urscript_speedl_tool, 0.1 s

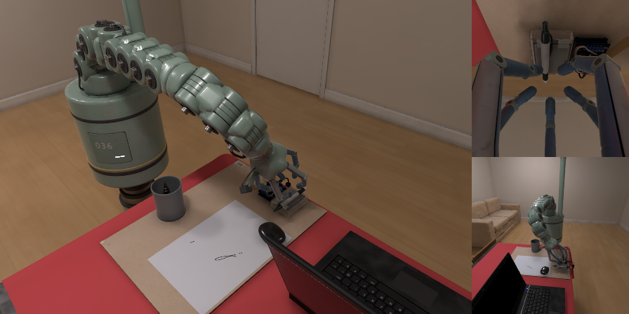R 114 617 743, 39 83 39, 6 -45 89, 41, tips 0 -27 192, 26 -8 192, 16 22 191, -16 22 191, -26 -8 191. Camera 1452, -3 57 82, 100 4 0

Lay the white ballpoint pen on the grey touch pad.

speedl(in_tool([0.032, 0.072, -0.173, -0.01, 0.01, -0.03]), a=5)
rq_move(186)
set_thumb([0.000, -0.025, -0.005])
set_index([0.024, -0.006, -0.005])
set_middle([0.012, 0.024, -0.003])
set_ring([-0.013, 0.025, -0.003])
set_little([-0.025, -0.010, -0.003])
